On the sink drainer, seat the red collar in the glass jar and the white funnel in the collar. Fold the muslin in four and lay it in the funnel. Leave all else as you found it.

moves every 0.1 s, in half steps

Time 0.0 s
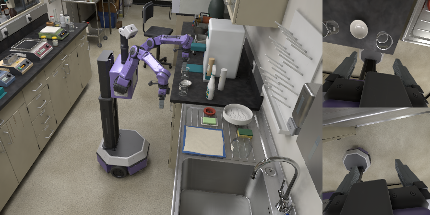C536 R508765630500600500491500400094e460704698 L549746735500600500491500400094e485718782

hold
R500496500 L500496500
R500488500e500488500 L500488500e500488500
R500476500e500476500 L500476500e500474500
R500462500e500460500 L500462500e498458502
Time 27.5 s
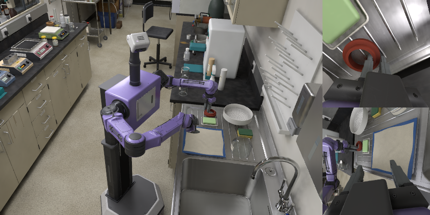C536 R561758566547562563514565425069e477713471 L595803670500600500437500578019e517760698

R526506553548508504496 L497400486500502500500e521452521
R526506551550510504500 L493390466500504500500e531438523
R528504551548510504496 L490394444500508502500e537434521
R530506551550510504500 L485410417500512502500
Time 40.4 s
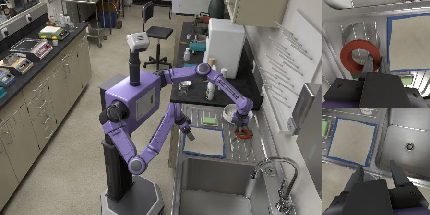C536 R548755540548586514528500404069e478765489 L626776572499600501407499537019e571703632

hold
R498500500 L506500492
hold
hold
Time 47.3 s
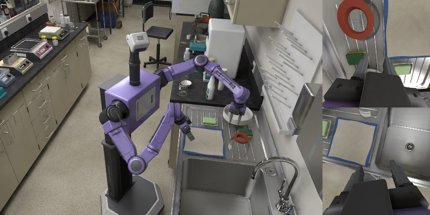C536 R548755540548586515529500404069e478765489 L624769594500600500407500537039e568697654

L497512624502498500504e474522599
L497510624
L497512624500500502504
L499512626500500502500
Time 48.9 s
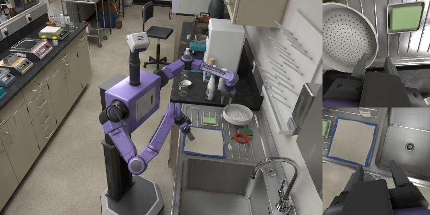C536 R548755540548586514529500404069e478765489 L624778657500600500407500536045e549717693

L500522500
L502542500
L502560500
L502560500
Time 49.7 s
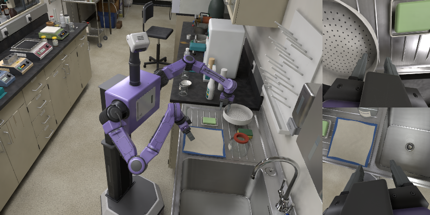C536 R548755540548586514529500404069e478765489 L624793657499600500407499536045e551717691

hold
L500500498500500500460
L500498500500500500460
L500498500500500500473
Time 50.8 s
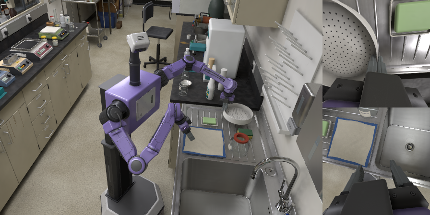C536 R548755540548586514529500404069e478765489 L624791657499600501407499536005e551716691

L492412454e498494502
L487414425e508484490
L482428405e515470481
L482442393498500498500
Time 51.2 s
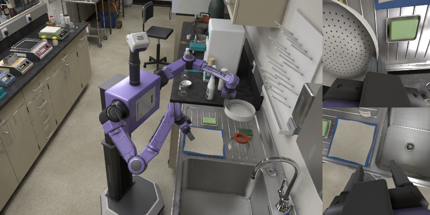C536 R548755540548586514529500404069e478765489 L622777646499600501407499536005e552713690

L482446391
L480448389
L478450389
L478454387498500496500
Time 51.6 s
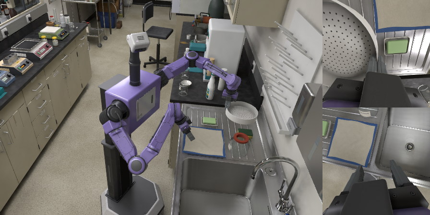C536 R548755540548586514529500404069e478765489 L619768626499600500407499536005e557704682

L478460387e526458441
L480466385e527462435
L479472383e527466429
L481480381
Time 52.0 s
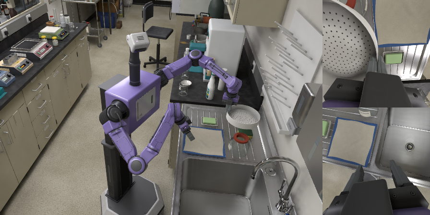C536 R548755540548586514528500404069e478765489 L615761606500600501407500536005e562696670

L479486381
L478494387
L480498395
L483502415
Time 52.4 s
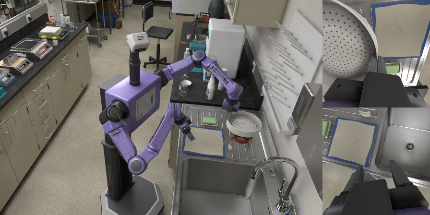C536 R548755540548586514528500404069e478765489 L611760585500600501407500536005e565691654

L490502440
L495502468
hold
hold
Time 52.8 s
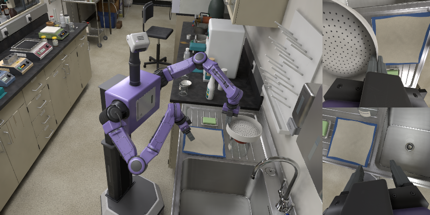C536 R548755540548586514529500404069e478765489 L609761577500600500407500536005e566690647

hold
hold
L498512500e504510504
L496526500e508516502
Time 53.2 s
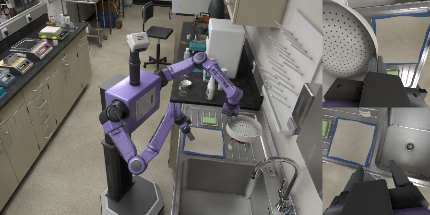C536 R548755540548586514529500404069e478765489 L609761577500600500407500536005e566690647

L496536500
L498534500
L500534500
L498530500
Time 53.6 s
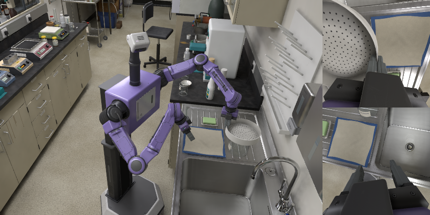C536 R548755540548586514529500404069e478765489 L609768577500600500407500536005e568693647

L498520500
hold
hold
hold
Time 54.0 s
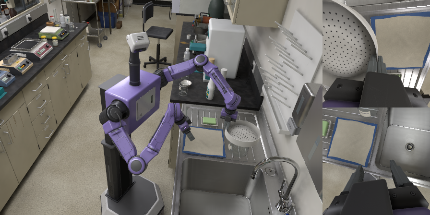C536 R548755540548586514529500404069e478765489 L609771577501600500407501536005e568694647

R506508506498492504500e504492496 L500500500502500502525
R514520513494484506497e508484494
R523532521490474508500e514480495 L500498500
R529540527488468510496e520482501 L500492500
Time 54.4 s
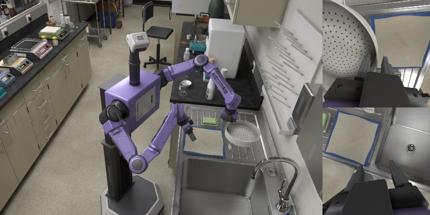C536 R551759542543589515539497408062e479763488 L609771577500600501407500536030e568694646

R535546533485460513500e530476505 L500474500
R537554535483454515497e536472511 L498454506498498500500
R541558536481450515500e539478524 L481442527498494500500
R541560538481448515497e542490542 L462446557500486500500
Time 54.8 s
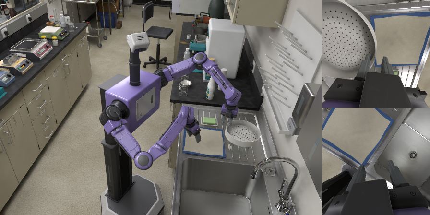C536 R558769548530594516564493423056e485758490 L607763579500600500406500534030e567691649

R543558538481448515500e544498556 L439472588502480500500
R540558540481448515496e546500564 L428504607502476500503
R543558538479448515500e545496568 L422538613500476502500
R543558538479448515497e545492572 L424562609500478502505
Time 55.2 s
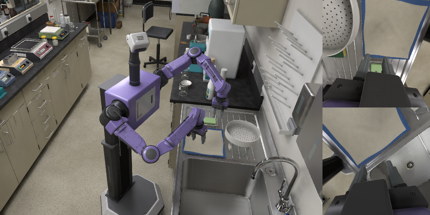C536 R566779555515598512586493449049e494757501 L595764598501600500402501520038e560691669

R543556534481450515500e541488576 L432586593502484502500
R541554532483452513500 L443604578502488502506
R535548527486458511500 L456612558e482572555
R531540523486466509497e530470551 L466608545e486566540
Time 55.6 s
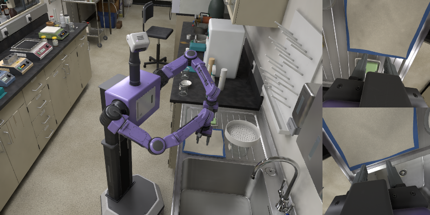C536 R573789561503600505597498476046e501755514 L585782611500600500401500513044e554704685

R523530517490474508500e523472537 L475588531
R518520511492482504500 L483562521
R508512506496490502500 L492532510
L496512504500500500503
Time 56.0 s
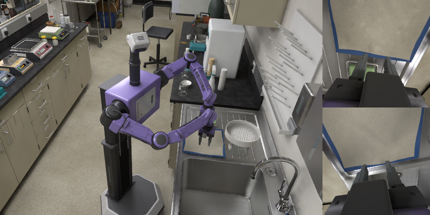C536 R576793563500600500599500486046e504750520 L583793615500600500401500513044e553710688

hold
hold
hold
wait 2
R500516498 L498516498
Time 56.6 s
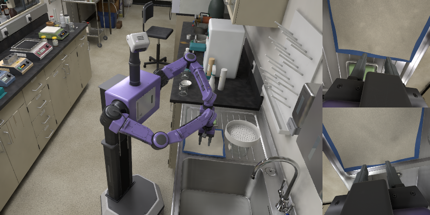C536 R576793563500600500599500486046e504751520 L583793615500600500401500513047e553711688

R502534498500498500500 L498534498
R502550498 L498550498
R502550500e492520508 L500552500
R500546500e492520508 L500546500
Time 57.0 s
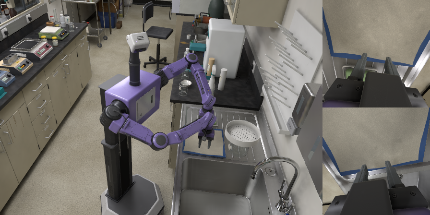C536 R576800562500600500599500487046e503753521 L583800614500600500401500513047e555710686

R500538500e492518508 L498538500
R500532500 L498530500
R500528500 L498526500
R500518500 L500518500
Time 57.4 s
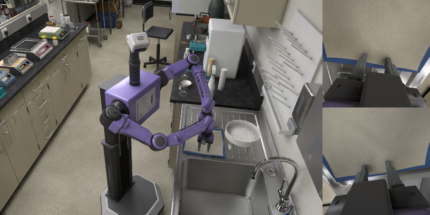C536 R576806562500600500599500487046e502755522 L582806615500600500401500513047e557710683

R500508500
L500506500500500500497
hold
hold
hold
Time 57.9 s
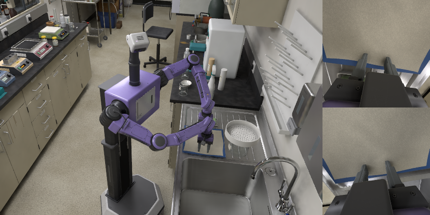C536 R576807563500600500599500487046e502755522 L582807615500600500401500513045e558710683

hold
R502504500502500500490 L502506500500500502490
R502504500502500500490 L502504500500500502490
R504504500500500500490 L504504500500500500490
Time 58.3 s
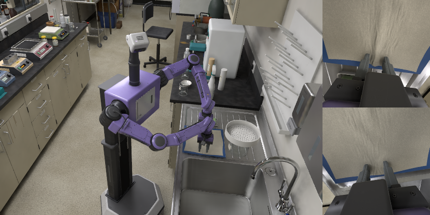C536 R576807563500600500599500488036e502755522 L583807614500600500401500513026e558710683

R506504498500500500490 L504504500500500500490
R506504498500500500490 L504504500500500500490
R506504498500500500490 L504504500500500502490
R506504498500500500490 L504504498500500502492
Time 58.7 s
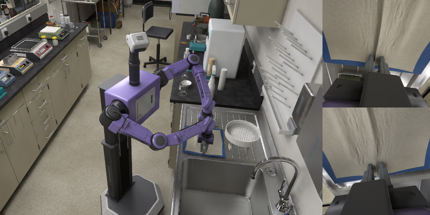C536 R576807563500600500599500488015e503755523 L583807614500600500401500513007e558710682

R506504498500500500491 L504504500500500500492
R506504498500500500493 L504504500
R504504498500500500495 L504504500500500500495
R506504498 L506504500
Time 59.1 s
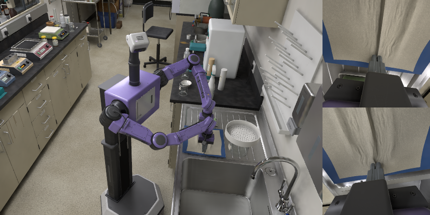C536 R577807563500600500599500488002e503754524 L583807614500600500401500513002e558710682

R506502498 L506502500
R508482496 L508484500
R508458496 L510458498
R510426496 L512428498e481494521
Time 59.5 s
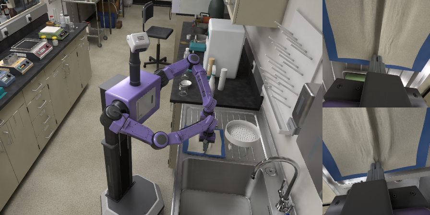C536 R578803562500600500599500488002e504753523 L585803614500600500401500513002e557710683

R508406496 L510406498e479496523
R508396498 L508398500
R510400498e520434491 L510402500
R510420498e518438491 L510420500
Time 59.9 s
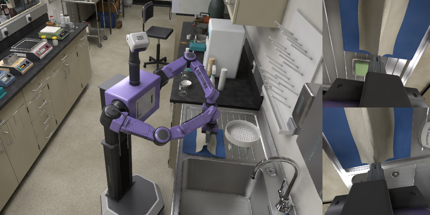C536 R580785562500600500599500488002e507744522 L587785614500600499401500513002e553709688

R508442496e512450490 L508442498
R504468498 L504468498
hold
hold
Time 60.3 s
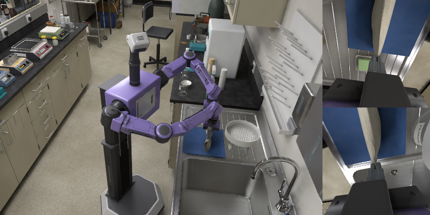C536 R581779562500600500599500488002e509737521 L587779614500600500401500513002e552707688

hold
R480510501 L480510503
R460520502 L460520504
R440536506e476544451 L440534508
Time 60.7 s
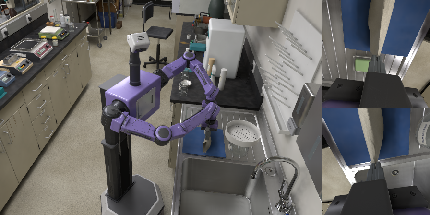C536 R577781562500600500599500488002e508739518 L583782614500600500401500513002e551709689

R432544507e472548453 L434544509
R430554507e470552459 L432552509
R434560507 L436558510
R442562506 L442558508
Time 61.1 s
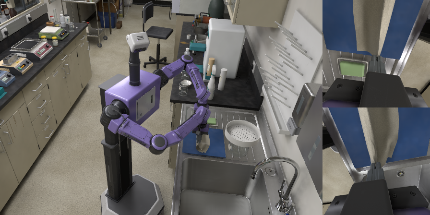C536 R565791564500600500599500488002e503748510 L571791616500600500401500513002e548717694

R448560506 L448558506
R452558504e473540481 L452556506
R456558504e472542487 L456556506
R462554505e474538489 L462550505
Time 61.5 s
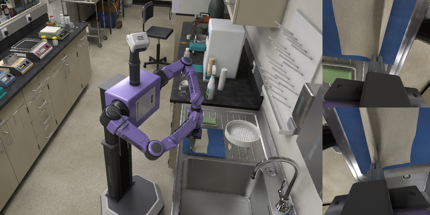C536 R557801565500600500599500488002e498755507 L563801617500600500401500513002e547721695

R470542503500500500524e480528491 L470540505500500500524
R482524501 L482524503
hold
R498500500 L500500500
